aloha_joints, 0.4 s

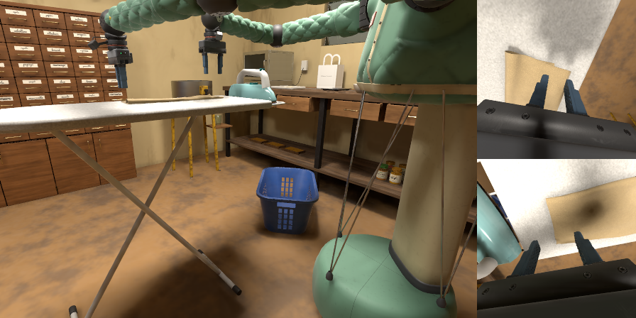R joints 85 48 -85 109 87 -93 -74, 745 -205 994, 1 0 -100, 71 71 0, 60. L joints 86 9 -87 45 86 -88 83, 1042 25 943, -1 0 -100, 73 -68 -1, 28. Torso joints 667. Camera 484 986 981, 12 -94 -31, -99 -12 0
[1.496, 0.159, -1.525, 0.790, 1.501, -1.541, 1.446, 0.26, 1.484, 0.838, -1.475, 1.904, 1.511, -1.615, -1.293, 0.55, 0.667]

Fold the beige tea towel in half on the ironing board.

[1.457, 0.065, -1.519, 0.623, 1.473, -1.493, 1.391, 0.26, 1.484, 0.839, -1.475, 1.906, 1.511, -1.616, -1.291, 0.55, 0.667]
